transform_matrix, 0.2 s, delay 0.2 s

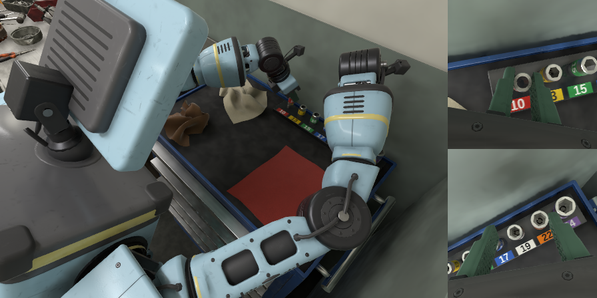R 741 -277 295, 54 -16 -83, -29 -96 0, 61. L 753 -53 213, 52 -23 -82, -40 -92 0, 19. Base. Camera 117 -381 761, 44 45 -78, 73 -69 1
right matrix: 0.790 -0.291 0.540 0.741 -0.240 -0.957 -0.164 -0.277 0.564 0.000 -0.826 0.295; gripper: 0.061
left matrix: 0.754 -0.401 0.520 0.753 -0.330 -0.916 -0.227 -0.053 0.568 -0.001 -0.823 0.213; gripper: 0.019
base: 0.000 0.000 0.000

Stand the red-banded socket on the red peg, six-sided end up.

left matrix: 0.754 -0.400 0.521 0.756 -0.328 -0.916 -0.229 -0.049 0.569 0.001 -0.822 0.207; gripper: 0.000
